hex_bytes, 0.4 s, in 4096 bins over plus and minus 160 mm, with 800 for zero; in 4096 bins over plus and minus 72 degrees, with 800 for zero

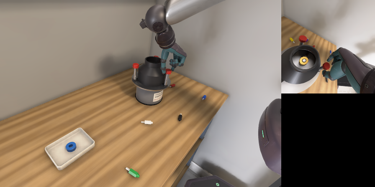R 143 287 589, 1 100 3, 81 -2 58, 21, tips 15 22 125, 15 73 126, 6 44 74, -10 40 66, -21 39 60. Base. Camera 483, 5 58 81, 100 -8 0

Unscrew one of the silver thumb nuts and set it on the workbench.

8017FA8068027FDAB9C7F800800800800800800800800800800800800800800800800800800
